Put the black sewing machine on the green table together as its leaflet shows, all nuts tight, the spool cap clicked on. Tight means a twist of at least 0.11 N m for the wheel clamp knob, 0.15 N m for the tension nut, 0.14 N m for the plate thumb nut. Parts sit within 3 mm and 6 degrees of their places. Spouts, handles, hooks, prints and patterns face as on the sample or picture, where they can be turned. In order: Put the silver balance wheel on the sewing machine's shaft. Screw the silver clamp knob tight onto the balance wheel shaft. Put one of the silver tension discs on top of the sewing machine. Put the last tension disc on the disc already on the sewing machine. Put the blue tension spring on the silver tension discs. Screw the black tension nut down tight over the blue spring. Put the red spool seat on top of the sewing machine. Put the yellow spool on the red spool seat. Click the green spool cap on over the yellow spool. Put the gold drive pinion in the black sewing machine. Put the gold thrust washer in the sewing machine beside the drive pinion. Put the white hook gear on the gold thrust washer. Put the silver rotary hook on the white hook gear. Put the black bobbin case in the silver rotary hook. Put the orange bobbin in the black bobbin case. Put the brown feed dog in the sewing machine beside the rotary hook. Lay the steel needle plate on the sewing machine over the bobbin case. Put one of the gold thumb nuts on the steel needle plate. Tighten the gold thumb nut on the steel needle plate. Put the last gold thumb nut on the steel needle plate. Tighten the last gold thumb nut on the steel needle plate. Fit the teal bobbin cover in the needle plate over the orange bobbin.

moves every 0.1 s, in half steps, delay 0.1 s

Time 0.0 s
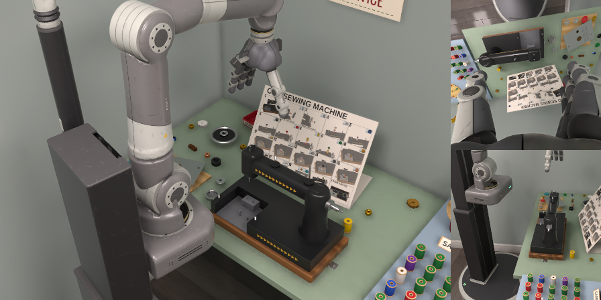C538 R523708583500600500439500579152t500408676i530590678m500590678r470590678e460621509

hold
B500500505
B500500514
B500500521
B500500517
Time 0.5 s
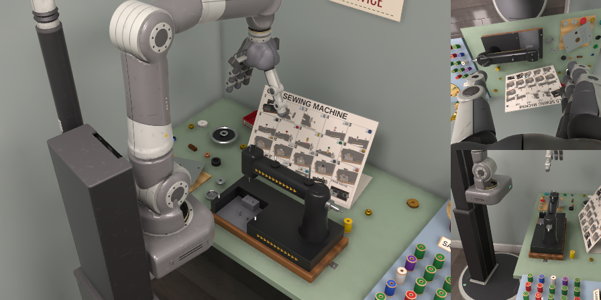C538 R521708585500600500437500578152t500408676i530590678m500590678r470590678e460621509

B504500507
B514500500
B529500499
B543500500
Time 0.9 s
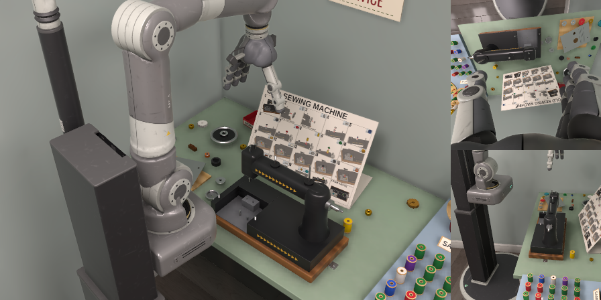C538 R521708589501600500435500576152t500408676i530590678m500590678r470590678e462621511

B552500500
B555500500
B554500500
B549500500
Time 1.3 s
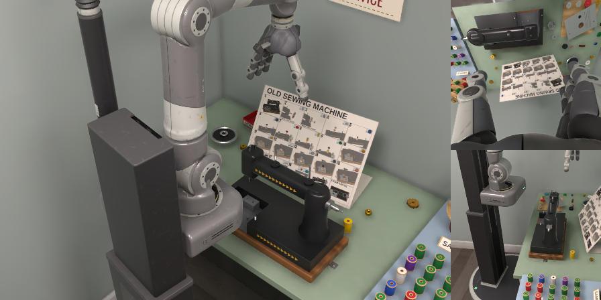C538 R539708605500600500435500576152t500408676i530590678m500590678r470590678e478621525

B540500500
B526500500
B511500500
hold
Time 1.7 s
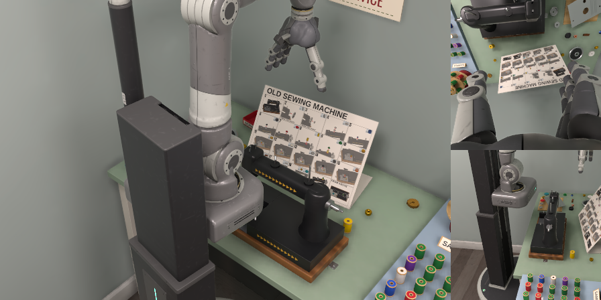C538 R551708615500600500435500576152t500408676i530590678m500590678r470590678e492621537

hold
hold
hold
hold
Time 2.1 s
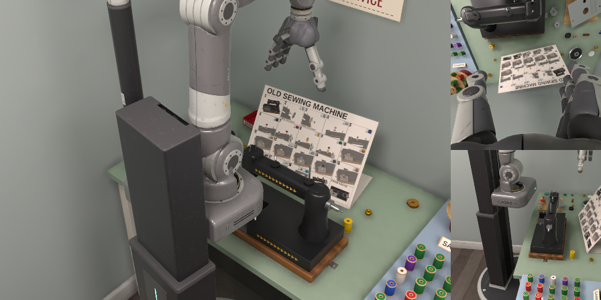C538 R551708615500600500435500576152t500408676i530590678m500590678r470590678e492621537

hold
R485524518500502500500t500507500i500493500m500493500r500493500
R470548538t500512500i500488500m500488500r500488500
R460564550500504500500t500511500i500489500m500489500r500489500
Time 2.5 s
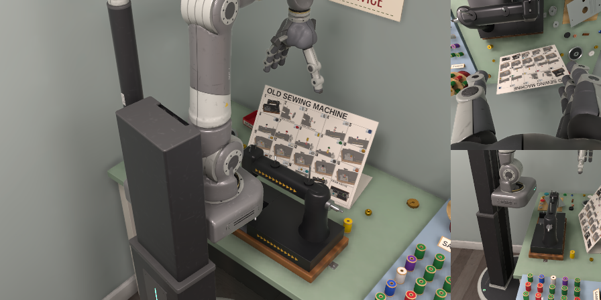C538 R548712617500600500436500577150t500412677i530585679m500585679r470585679e493621538

R455570554500504500500t500509499i500490499m500490499r500490499
R455572556500504500500t500507499i500497499m500496499r500496499
R455574558502506498500t500506500i500496500m500496500r500496500
R452576559502506498500t500499500
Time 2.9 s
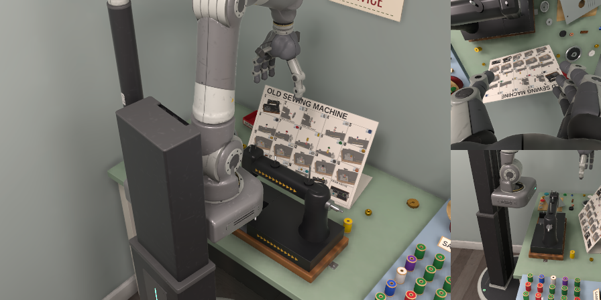C538 R539727629500600499439501579127t500424676i530574678m500574678r470574678e498622546

R453574557502504500500t500508502i500491501m500492501r500492501
R453574557502504500500t500501500i500499500m500499500r500499500
R453574557502504500500t500510501i500495501m500495501r500495501
R452574559502504500500t500499498i500503499m500502499r500502499
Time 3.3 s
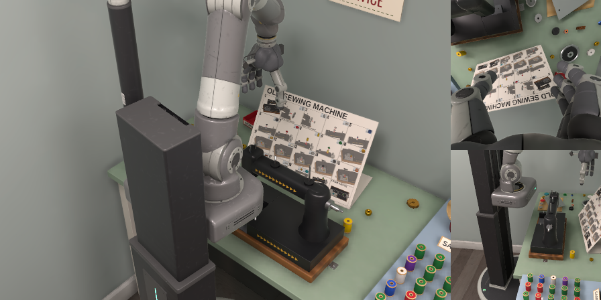C538 R528744642500600499442501581119t500427677i530569679m500570679r470570679e503625559

R452574559502504500500
R455574558502504500500t500496499i500503499
R455574558502506500500
R453574557m500501500r500501500
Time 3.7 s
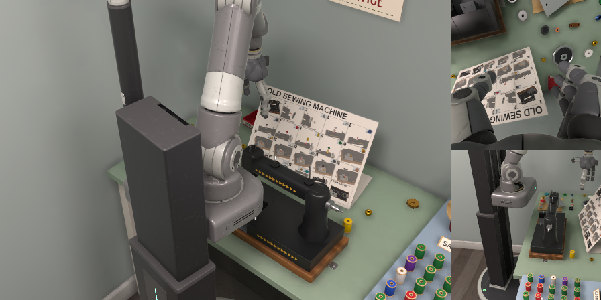C538 R518761655500600498445501584121t500427676i530571678m500571678r470571678e508631576

R454574560502504498500
R454574560502506498500
R454574560504506501500
R456576560504504501500
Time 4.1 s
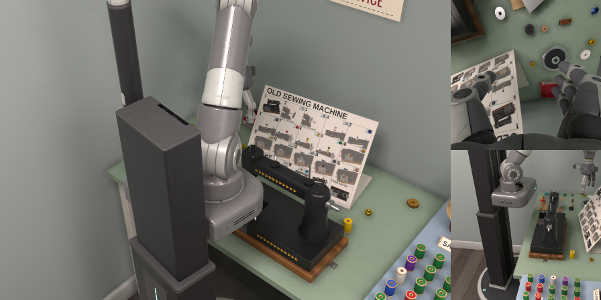C538 R507777668501600498449502586122t500426676i530571678m500572678r470572678e507642593

R458576558502504500500
R463574557
R469572556502502500500
R478566551504502501500
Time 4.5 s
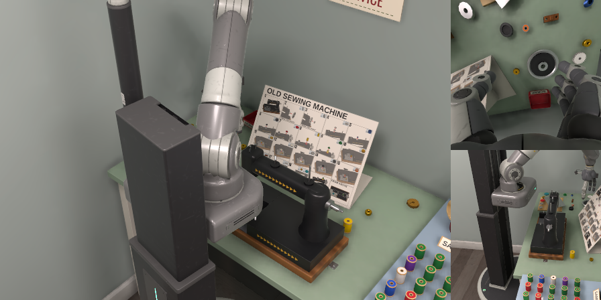C538 R498794681500600498451502587122t500426676i530571678m500572678r470572678e505656609

R485558544504502501500
R490548537
R493538529
R497528520
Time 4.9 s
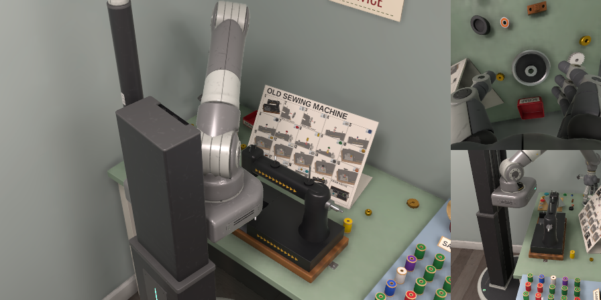C538 R495807690500600499452501588122t500426676i530571678m500572678r470572678e502669618

R498518514
R499508508
hold
hold
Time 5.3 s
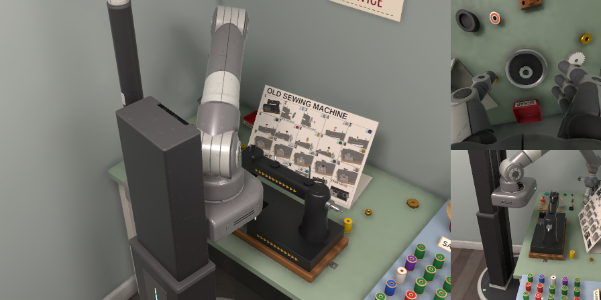C538 R494810693500600499452500588122t500426676i530571678m500572678r470572678e502674621

hold
hold
R502516500
R504532503
R502540502
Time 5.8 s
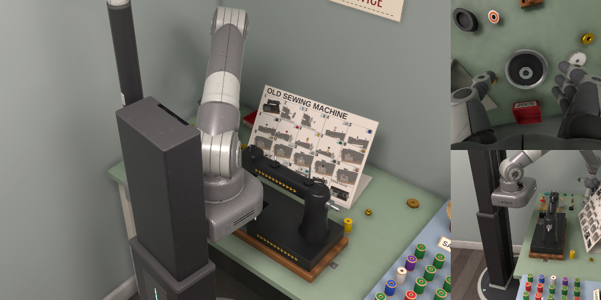C538 R494813693500600500452500588122t500426676i530571678m500572678r470572678e502675621

R500536500
R500528498
R500518498
R500508500
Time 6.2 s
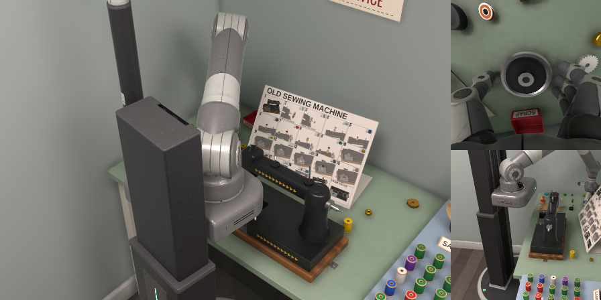C538 R494820693500600499452500588122t500426676i530571678m500572678r470572678e502680624

hold
hold
Rt500505500i500495500m500495500r500495500
Rt500506500i500494500m500494500r500494500
Ri500494500m500494500r500494500
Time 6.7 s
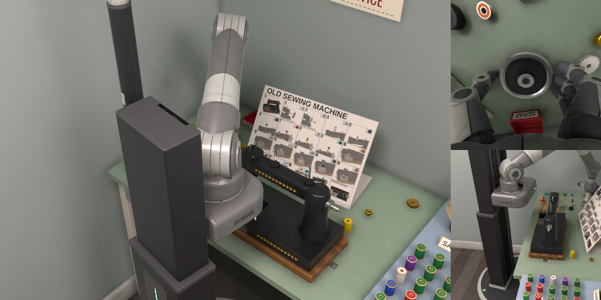C538 R494820693500600500452500588118t500428676i530569678m500569678r470569678e502681624

Ri500494500m500494500r500494500
Ri500494500m500494500r500494500
Rt500502500i500494500m500494500r500494500
Rt500504500i500494500m500499500r500494500
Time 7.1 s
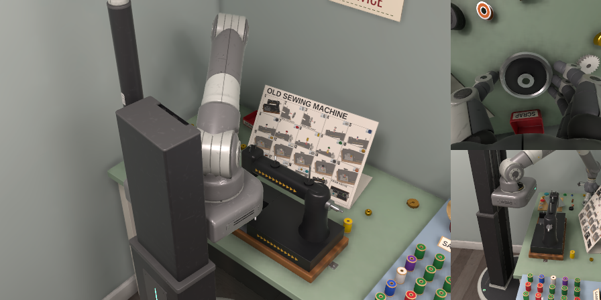C538 R494820693500600500452500588109t500431676i530562678m500563678r470562678e502681624

Rt500505500i500494500r500494500
Rt500505500i500494500r500494500
Rt500501500i500494500r500494500
Rt500501500i500499500r500499500
Rt500510500i500496500m500494500r500496500
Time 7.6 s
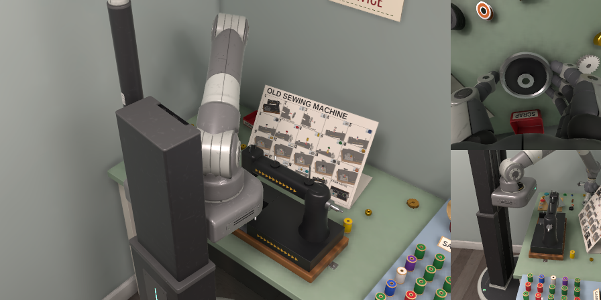C538 R494820693500600500452500588106t500434676i530555678m500563678r470555678e502681624

Rt500521500i500491500m500489501r500491500
Rt500527499i500487500m500485501r500487500
Ri500487500
Rt500527498i500485499m500483500r500485499
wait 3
R500490500e494490501
R500476500e494474501
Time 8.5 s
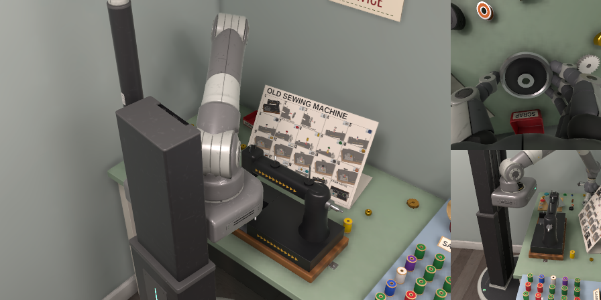C538 R494820693500600500452500588102t500437676i530554678m500562678r470554678e502681624

R500456502e498458500
R502444500e501448496
R502434500e501442494
R500438500e501444494
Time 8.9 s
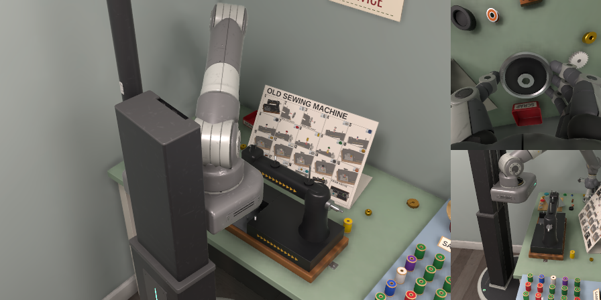C538 R495811693500600500452500588102t500437676i530554678m500562678r470554678e501673624

R498448500e500452498
R500462498e500460502
R500474500e500472502
hold
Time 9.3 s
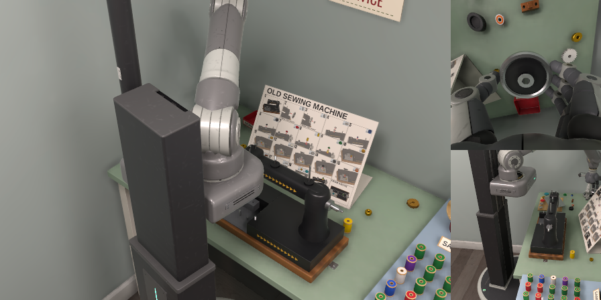C538 R495801693500600500452500588102t500437676i530554678m500562678r470554678e501663624

hold
hold
hold
hold
R507480469497506506500
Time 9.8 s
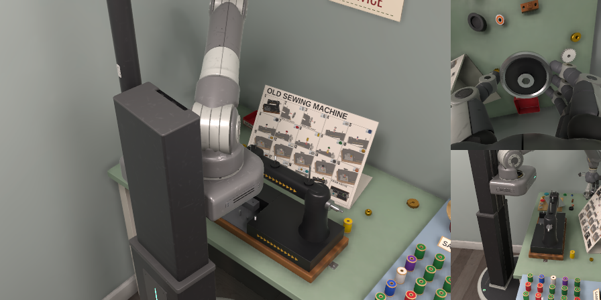C538 R494801693500600500452500588102t500437676i530554678m500562678r470554678e501661624

R514466437494510511500
R521454416492512515500
R525452407489514517500
R527452405489514519500
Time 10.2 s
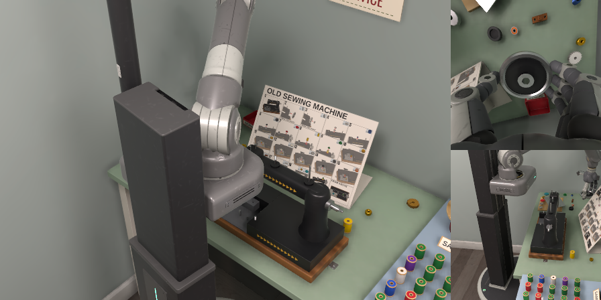C538 R497796682493600496458500591102t500437676i530554678m500562678r470554678e508653619

R531454404489514520500
R541458405489516520500
R549462406490516523500
R557466410490514523500
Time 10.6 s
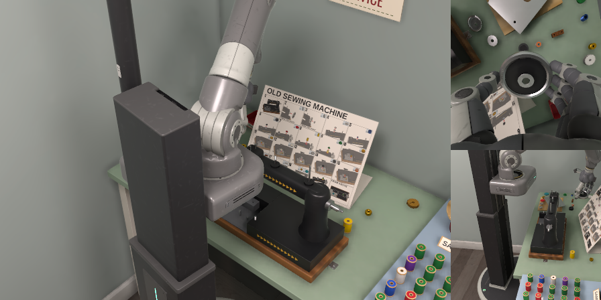C538 R504787661478597491468501595102t500437676i530554678m500562678r470554678e523641607

R567470411490514523500
R572476416490516523500
R575480421492516523500
R579480423492514523500
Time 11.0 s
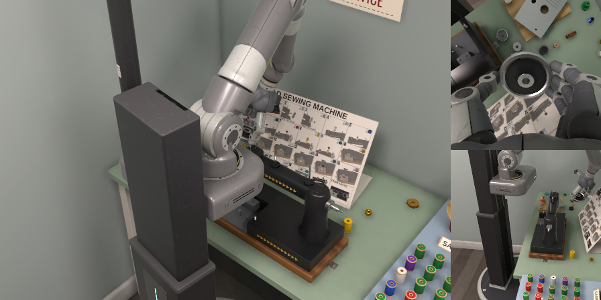C538 R517781642461592489479502598102t500437676i530554678m500562678r470554678e540637592

R581482424494514523500
R581484424494516523500
R583484424494516523500
R582484426496514524500
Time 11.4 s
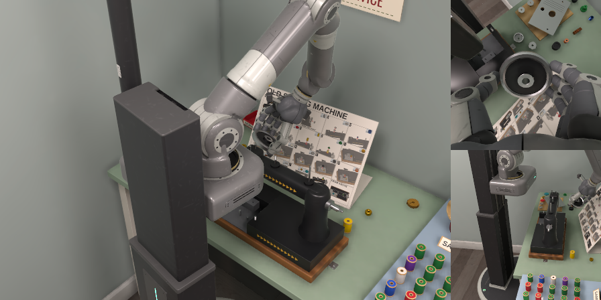C538 R534778625445583492490503599101t500437676i530554678m500562678r470554678e556639577

R580486426499514522500
R580486426499514522500
R580486428499514522500
R580486428499514522500
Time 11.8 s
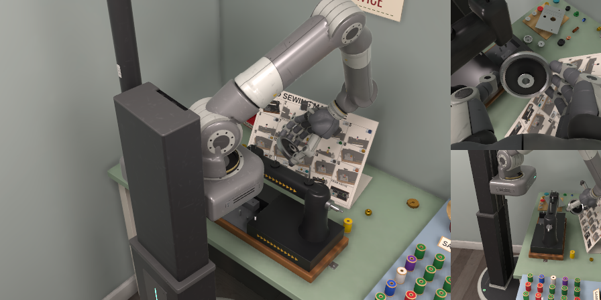C538 R552774608431572498500503600102t500437676i530554678m500562678r470554678e567644562

R580486426501514522500
R579486423501514522500
R575488423502514525500
R571488420502516525500
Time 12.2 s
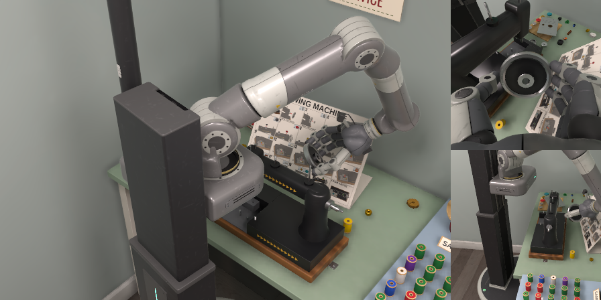C538 R570772592420559506511504599102t500437676i530554678m500562678r470554678e576654549

R570488418504516523500
R562488413504516523500
R555488407506518523500
R547490404508520524500
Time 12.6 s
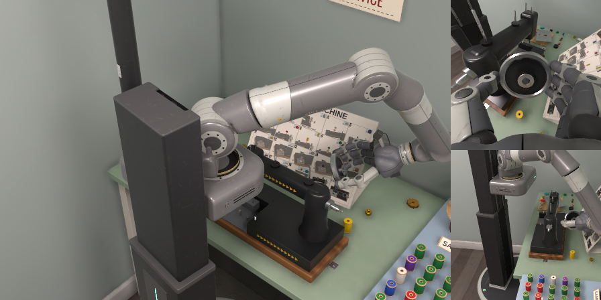C538 R585769573412544519522503597102t500437676i530554678m500562678r470554678e583667535

R538494399508522524500
R524502400510524524500
R509508404512524524500
R493514416513526522500
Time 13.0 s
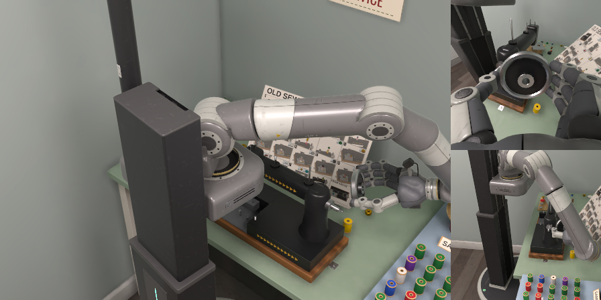C538 R594768551411526537539501592102t500437676i530554678m500562678r470554678e585681517

R478518432511526518500
R469516453510524516500
R466514468510522514500
R469512477508518511500e489512470
